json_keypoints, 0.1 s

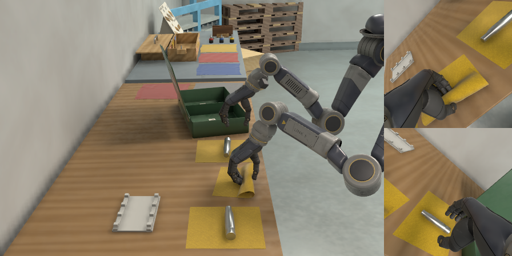R 575 -116 952, -1 0 -100, 100 0 -1, 50, tips 15 14 124, 21 79 126, 4 79 125, -12 80 122, -28 81 109. L 548 117 862, -17 2 -98, -98 11 17, 29, tips 15 -25 125, 21 -69 125, 4 -69 125, -13 -69 122, -28 -72 109. Base. Camera 621 1350 1542, 7 -92 -38, -100 -6 -4
{"right": {"points": [575.6, -116.6, 1071.7, 540.0, -116.4, 951.9, 609.9, -116.5, 951.5], "thumb": [15.3, 14.5, 124.3], "index": [21.2, 79.3, 125.8], "middle": [3.9, 79.3, 125.4], "ring": [-12.1, 79.5, 121.7], "little": [-27.8, 81.4, 109.4]}, "left": {"points": [568.9, 115.5, 979.8, 524.1, 120.1, 865.9, 572.0, 114.7, 857.3], "thumb": [15.2, -25.2, 124.6], "index": [20.9, -69.0, 125.4], "middle": [3.8, -69.3, 125.2], "ring": [-12.8, -69.0, 121.9], "little": [-27.9, -71.6, 109.3]}, "base": [0.0, 0.0, 0.000]}

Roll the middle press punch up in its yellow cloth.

{"right": {"points": [575.7, -116.6, 1071.6, 540.0, -116.4, 951.8, 610.0, -116.5, 951.4], "thumb": [15.4, 14.8, 124.3], "index": [21.1, 79.4, 125.7], "middle": [4.0, 78.9, 125.4], "ring": [-12.1, 79.7, 121.7], "little": [-26.9, 81.4, 109.2]}, "left": {"points": [578.4, 114.2, 979.8, 527.6, 120.3, 868.6, 574.4, 115.0, 857.5], "thumb": [15.0, -25.8, 124.6], "index": [21.6, -68.6, 125.4], "middle": [3.8, -69.4, 125.2], "ring": [-12.7, -69.0, 121.9], "little": [-27.9, -71.8, 109.3]}, "base": [-0.2, -0.2, 0.000]}
